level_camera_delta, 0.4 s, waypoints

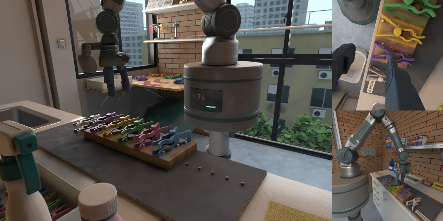R -207 173 833, -1 100 0, -61 -1 -79, 60. Base. Camera 347, -1 28 96, 100 3 0

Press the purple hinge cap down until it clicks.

R546469475500500499500 B500500500
